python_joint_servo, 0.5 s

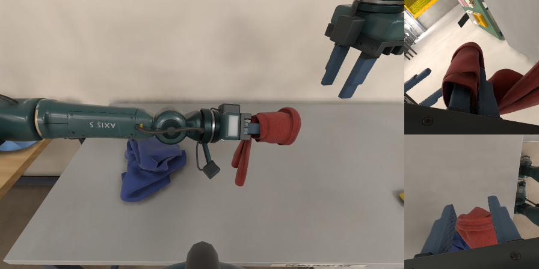R joints 120 49 -94 94 -70 106 -54, 451 -255 566, 1 0 -100, -98 -18 -1, 40. L joints 88 26 -100 108 -71 0 18, 424 -144 478, 13 -98 -17, 73 21 -65, 6. Torso joints 426. Base. Head 0 41. Camera 113 0 737, 75 0 -66, 0 -100 0
right.servo_j([2.087, 0.857, -1.648, 1.636, -1.215, 1.854, -0.936])
right.gripper.move(0.040)
left.servo_j([1.541, 0.462, -1.741, 1.887, -1.245, 0.004, 0.307])
left.gripper.move(0.006)
torso.move(0.426)
base.move(0.000, 0.000, 0.000)
head.move(0.002, 0.720)

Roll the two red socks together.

left.servo_j([1.527, 0.465, -1.723, 1.884, -1.290, 0.026, 0.254])
left.gripper.move(0.000)
